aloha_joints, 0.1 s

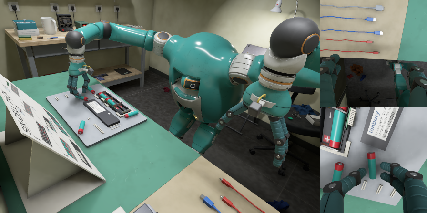R joints 101 80 -65 99 95 -89 20, 538 -300 874, 4 2 -100, 92 39 4, 26, tips 0 -22 146, 12 21 147, -12 21 146. L joints 153 103 -105 100 -69 104 -63, 441 419 1037, 0 0 -100, 0 -100 0, 126, tips 0 75 145, 12 -74 147, -12 -74 147. Torso joints 370. Base. Camera 855 503 1324, -63 -58 -52, -72 69 10
[2.676, 1.806, -1.834, 1.751, -1.206, 1.818, -1.095, 1.00, 0.000, 0.075, 0.145, 0.012, -0.074, 0.147, -0.012, -0.074, 0.147, 1.762, 1.405, -1.142, 1.733, 1.666, -1.547, 0.347, 0.21, 0.000, -0.022, 0.146, 0.012, 0.021, 0.147, -0.012, 0.021, 0.146, 0.370, 0.000, 0.000, 0.000]

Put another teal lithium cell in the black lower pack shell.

[2.676, 1.806, -1.834, 1.751, -1.206, 1.818, -1.095, 1.00, 0.000, 0.075, 0.145, 0.012, -0.074, 0.147, -0.012, -0.074, 0.147, 1.749, 1.412, -1.142, 1.747, 1.655, -1.529, 0.342, 0.21, 0.000, -0.023, 0.146, 0.012, 0.021, 0.147, -0.012, 0.021, 0.146, 0.370, 0.000, 0.000, 0.000]
